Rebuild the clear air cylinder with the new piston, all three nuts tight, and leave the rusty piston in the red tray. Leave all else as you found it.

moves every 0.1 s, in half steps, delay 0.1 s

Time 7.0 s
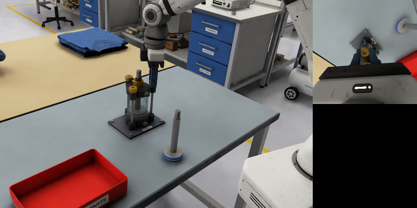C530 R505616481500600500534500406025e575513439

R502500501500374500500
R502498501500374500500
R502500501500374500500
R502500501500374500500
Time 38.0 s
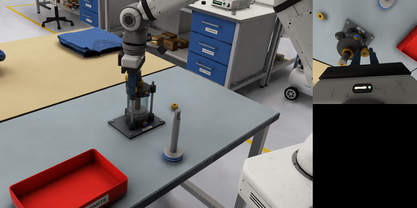C530 R489616466500600500482500402025e567517434

R500498500499400502500
R500498500499376502500
R500498500500374500500
R500498500500374500500
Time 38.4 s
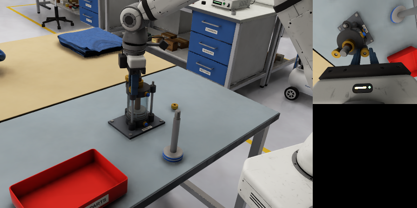C530 R489616466500600500547501412025e567516434

R500498500498374499500
R500498500498374499500
R500498500498374499500
R500498500498374499500
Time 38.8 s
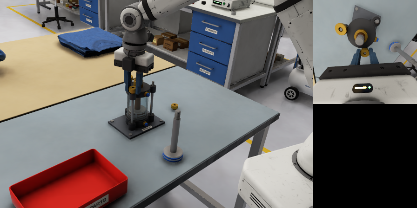C530 R489616466500600500598501482025e567516434

R500498500498374499500
R500498500500374500500
R500498500500374500500
R500498500500374500500
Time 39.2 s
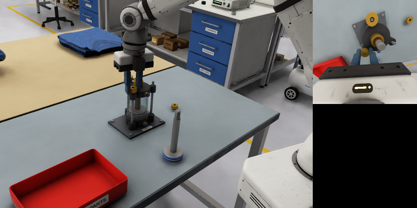C530 R489616466500600500575500566025e567516434

R500498500500374500500
R500498500500374500500
R500498500500372500500
R500498500500372500500
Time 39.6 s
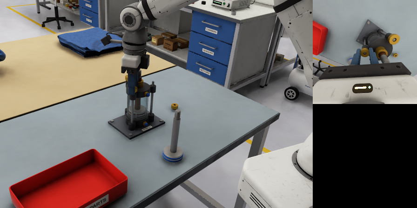C530 R489616466500600500484500599025e567517434

R500498500500374500500
R500498500500374500500
R500498500500374500500
R500498500500374500500
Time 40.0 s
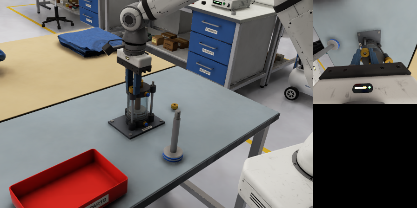C530 R489616466500600500419500558025e567516434

R500498500500374500500
R500498500500374500500
R500498500498374499500
R500498500498374499500
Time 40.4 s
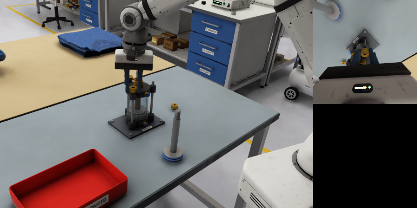C530 R489616466500600500404500473025e567516434

R500498500500382500510
R500498500500424500507
R500498500500470500500
hold
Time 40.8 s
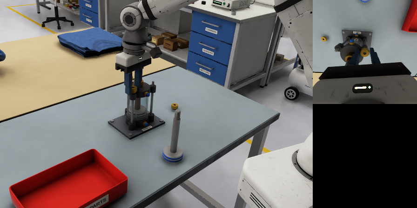C530 R489615466500600500442500419035e567516434

R500500500500508500500
R500500500500550500500
R500500500500596500500
R500500500500620500500
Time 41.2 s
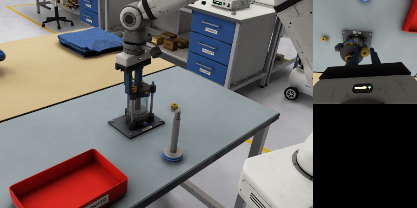C530 R489616466500600500425500433032e567516434

R500500500500626500500
R500500500500626500500
R500500500501626498500
R501500498501626498500
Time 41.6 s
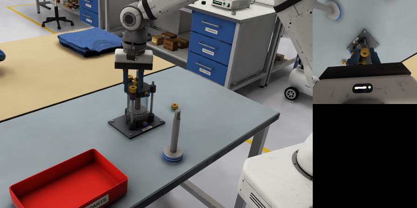C530 R489616466499600500401499516032e567516434

R501500498500626500500
R500498500500626500500
R500498500500626500500
R500500500500626500500
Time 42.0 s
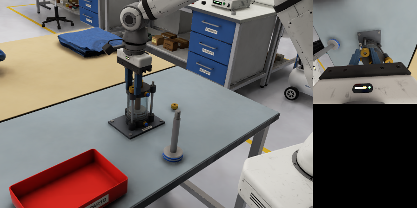C530 R489615466500600500452500588032e567516434

R500500500500626500500
R502500501500626500500
R500500500500626500500
R500500500500626500500
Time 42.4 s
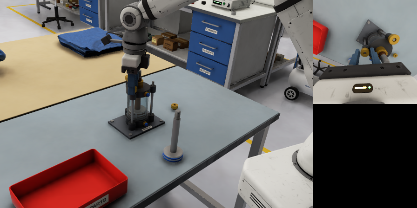C530 R489616466500600500538500592032e567516434

R500498500500626500500
R500500500500626500500
R500500500500626500500
R501500498500626500500
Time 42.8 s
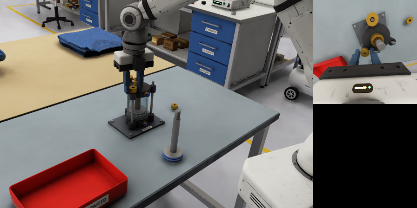C530 R489616466499600500596500527032e567516434

R500498500500626500500
R500498500500626500500
R500500500500626500500
R500500500500626500500
